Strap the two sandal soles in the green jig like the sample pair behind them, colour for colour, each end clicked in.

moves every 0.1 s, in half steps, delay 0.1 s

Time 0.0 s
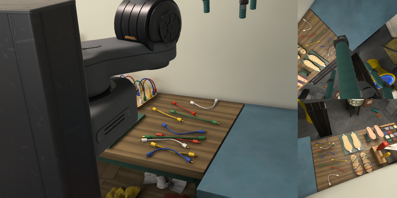C523 R552544487500600500590500457128e512467443

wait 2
R502498504
R503498509
R504496515e517508504
R502494521e522512503
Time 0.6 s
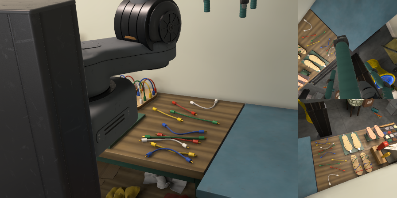C523 R552544488500600500590500457128e512467444

R501494523e522514508
R498496528500498500500e522516510
R490496532e521520512
R485498533500500500500e515524513
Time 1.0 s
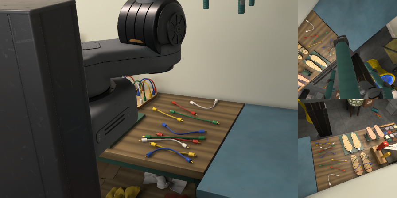C523 R552543493500600499591500458128e517470446

R478500531e510526514
R471500531e504526512
R465502529e499528512
R463504526e494528508
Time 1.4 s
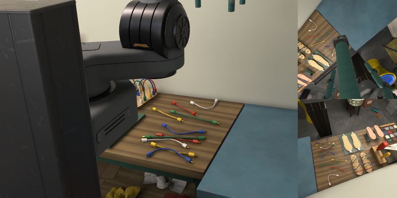C523 R547543500500600499591499458128e519476449

R464506521502500501500e493526507
R466506518e491524506
R469504513e491522503
R477504509e494516505
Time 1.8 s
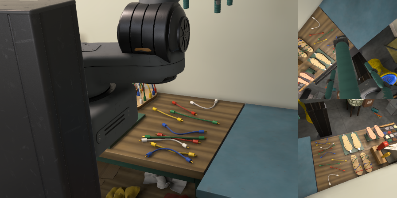C523 R539544505500600499591500458128e518481451

R488502504e496508499
R494502501
hold
R499500502
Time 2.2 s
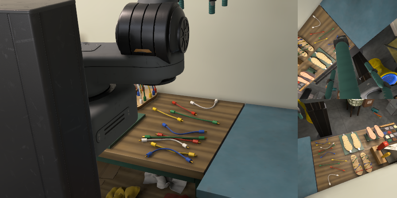C523 R537544505500600499590500457128e517483452

hold
R501500503502502501493
R502510518507506505500
R503522541514510507480
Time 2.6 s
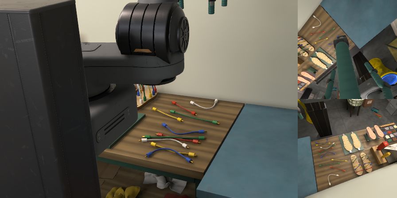C523 R536544506499600500590501456127e517483452

R504534568521516512500
R503544587526520518478
R505548595530522520500e531562522
R508550598530524520479
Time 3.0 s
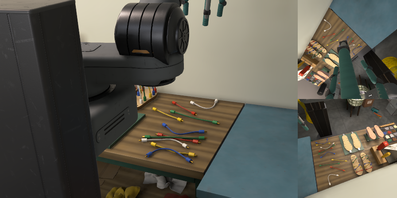C523 R537553522490598516583517447098e521490456

R505550598530524523500
R505548598529522525479
R507548599529522525500
R507550599531522526481
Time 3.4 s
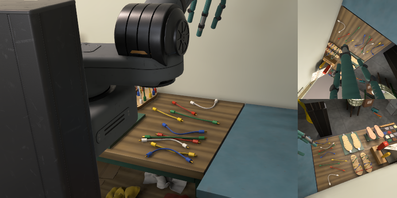C523 R538562540479591535570539440075e528504462

R505550598530520528500
R505550598527520528478e526592530
R506552601526520530500
R505552598526518530487
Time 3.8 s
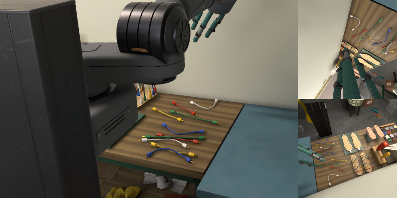C523 R539574563467576557548565441044e534521469

R506540579522514525500e516562530
R505528557516510519500
R503514531510506510500
R500506510505504503500
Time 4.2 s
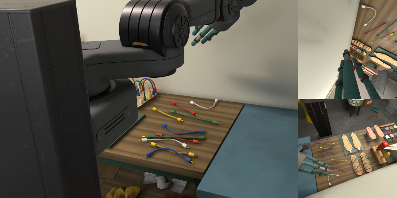C523 R540582577461562568531578446036e538535477

R502500501
hold
hold
hold
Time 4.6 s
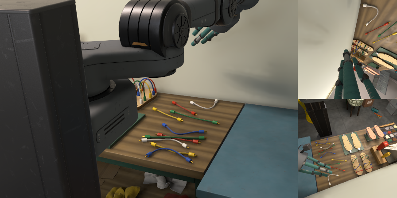C523 R540583579461560570529580447036e538537477

hold
hold
R500504500e500502500
R500512500e500512500
R500524500e500524500
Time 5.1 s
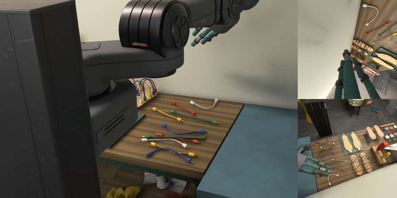C523 R540583579462560570529580447036e538537477

R500532500e500532500
R500540500e500538500
R500546500e500542500
R499542502e498540499
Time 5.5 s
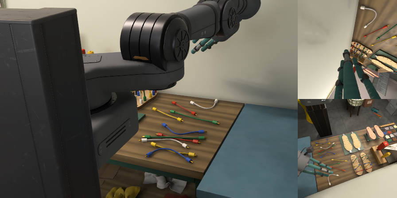C523 R540591579461560570529580447036e538543477

R500538500e500538500
R500534500e500534500
R500534500e500534500
R500540500e500540500
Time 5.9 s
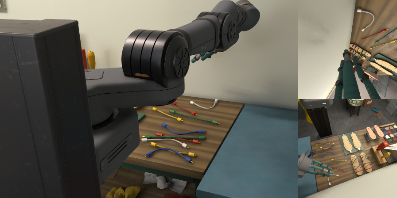C523 R540600579461560570529580447036e538552477

R500544500e500544500
R500544500e500544500
R500540500e500540500
R500534500e500536500
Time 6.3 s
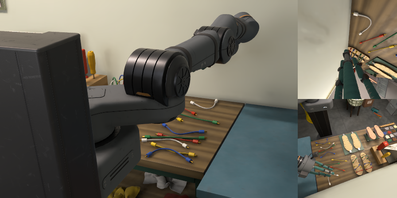C523 R540608579461560570529580447036e538561477

R500534500e500534500
R500534500e500532500
R500532500e500530500
R500528500e502528501
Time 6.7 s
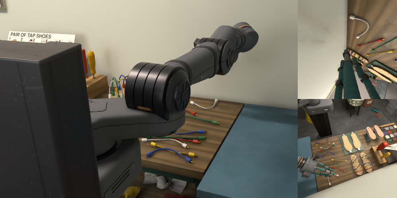C523 R540616579461560570529580447036e538568477

R500534500e500536500
R500544500e500544500
R500544500e500544500
R500536500e502536501
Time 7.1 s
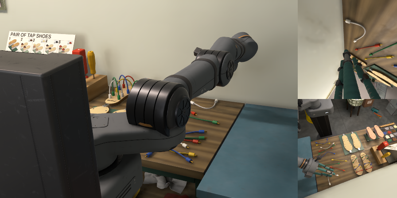C523 R540625579461560570529580447036e538576477

R500538500e500538500
R500544500e500544500
R500544500e500546500
R500540500e500544500
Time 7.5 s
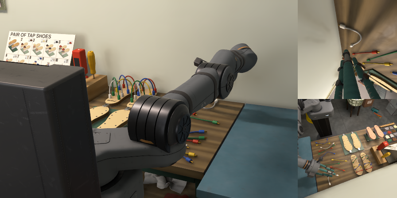C523 R540633579461560570529580447036e538585477

R500534500e500538500
R500528500e502530501
R500518500e500520500
Re500508500
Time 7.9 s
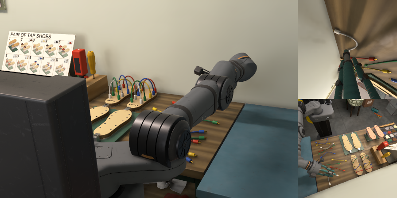C523 R540640579462560570529580447036e538593477

hold
hold
hold
hold
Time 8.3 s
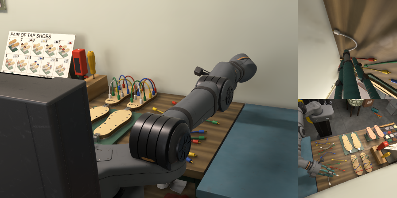C523 R540640579462560570529580447036e538594477

R500482500
R500460500
R498432499
R498416499
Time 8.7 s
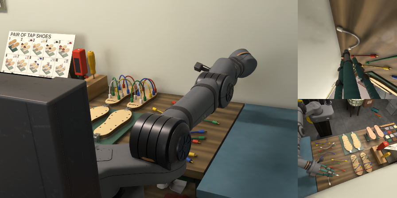C523 R540635579461560570529580447036e538592477

R498408499
R501406498
R501406498
R500412500e498454511
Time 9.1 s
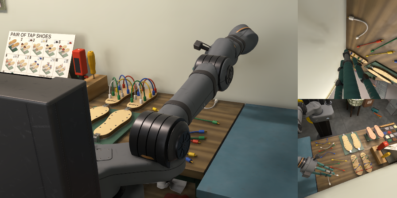C523 R540614579462560570529580447036e537580477

R499432502e498466513
R499454502e497476508
R500478500e499488504
Re502500501
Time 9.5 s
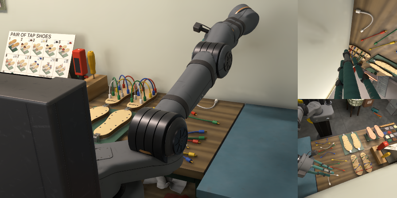C523 R539601579462560570529580447036e537571479

R500500500
hold
hold
R502500501
R505500503
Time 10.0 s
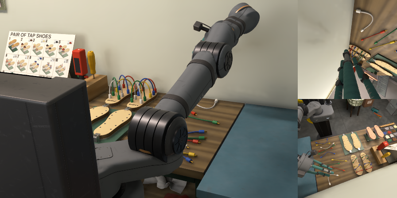C523 R540601579461560570529580447036e537571479

R507500505498500499500e499486509
R510500507e498476511
R512500508e498474513
R514500507e497472512
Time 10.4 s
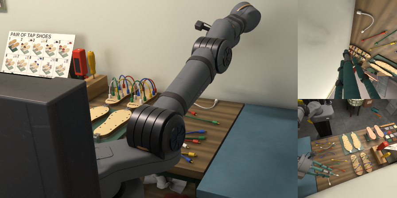C523 R541601580461561569530579447036e537569481

R511500505e494468513
R505500503e489466512
R502500501e482462512
R498500499e479462512
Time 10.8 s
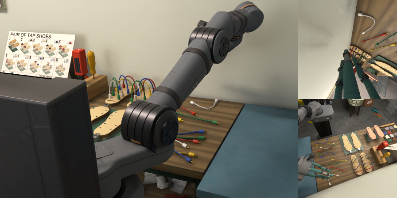C523 R543601581461561569529579447036e535562484

R493500495e478466511
R490500493e475472507
R488500492e478476504
R488500492e479480502
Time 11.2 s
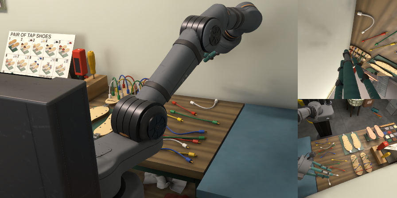C523 R542601580461561569529579447036e530555485

R491500492e482486502
hold
R497502498
hold
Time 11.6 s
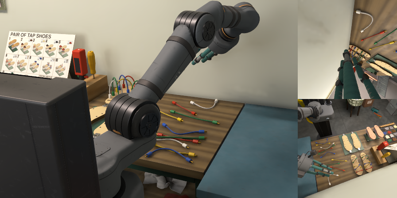C523 R540600579462561570529579447036e527552485

R500500500
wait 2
R500502500
R500504500
R500532500
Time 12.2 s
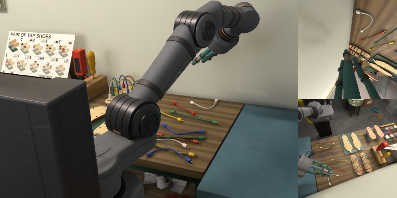C523 R540601578462561569529579447036e527552485

R502572501
R502600501
R502608501
R500606500
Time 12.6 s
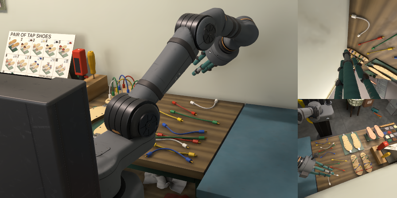C523 R540614579461561569529579447036e528555487

R500604500
R500590500501500498500
R502568501
R501538498500502500500
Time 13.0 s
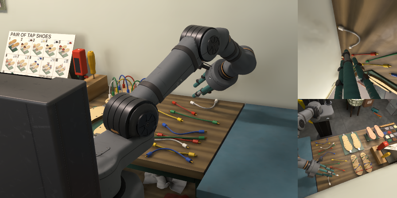C523 R540636578461561569530579447036e531564490

R501514498
hold
hold
hold
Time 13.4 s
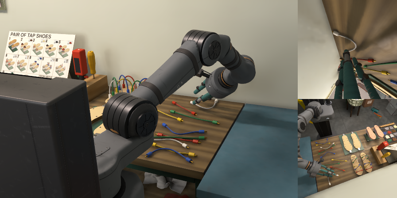C523 R540641578462560570529580447036e531566491

R498502503500498500495
R490510518502496501500
R485520533503492502490
R481524538505492503500
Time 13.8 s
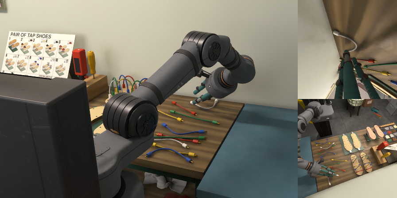C523 R540642580461560569530580448031e532568492

R483524532503496502495
R489518519
R497514508
R502508501
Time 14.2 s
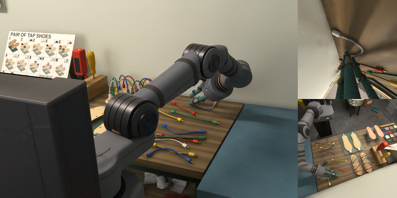C523 R536647586457558569531581450022e532577496

hold
hold
R502508501500500500478
hold
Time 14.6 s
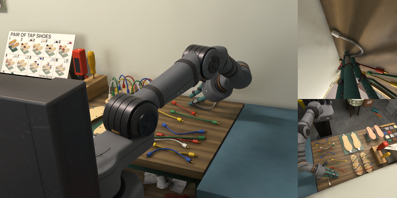C523 R536647586457558569530582451022e532578496

hold
hold
R500504500
hold
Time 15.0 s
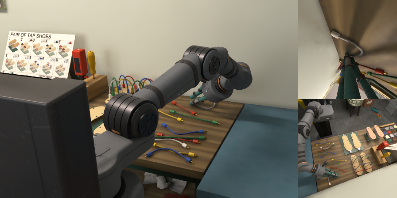C523 R536647586457557569530582451015e532579496

hold
hold
hold
hold
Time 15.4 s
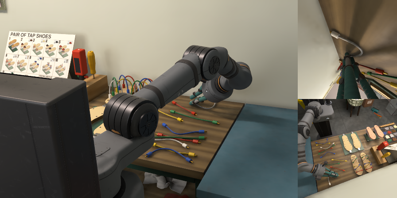C523 R536648586457558569530582451014e532578496

hold
hold
hold
hold
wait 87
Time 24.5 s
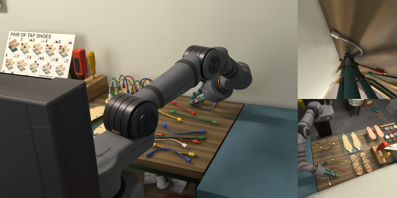C523 R536648586457558569530582451013e532578496

hold
R497482498498500496500
R489458495498498492500
R475432487496494485500
R462418481491490477500
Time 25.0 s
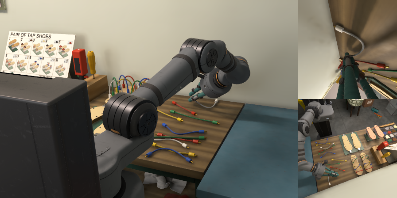C523 R535642586459560569534580451013e530573496

R454412478489488473500
R453412477488486472500
R450414473488484472500
R444420471486484471500
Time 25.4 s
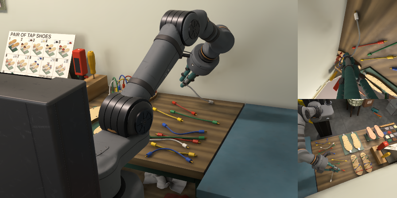C523 R525623581466572561553568449013e518552493

R433430466486484471500
R427440462486484471500
R419454459483482471500
R414466456483480471500
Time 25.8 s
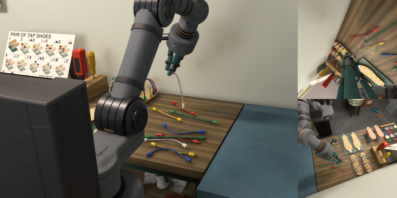C523 R513610575475582552570552451013e501538487

R411482453484480474500
R407492451483482476500
R407498451483482476500
R406500453483482476500
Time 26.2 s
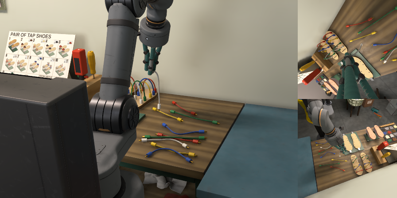C523 R494604565486591540585532457013e484530481

R406500453481482478500
R407500451480482479500
R407500451480482479500
R406500453480482479500
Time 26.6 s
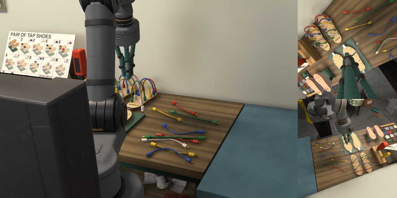C523 R472604554499597526594510468013e469526476

R406500453479482481500
R411500456481482482500
R430502464483484486500
R452502474487490491500
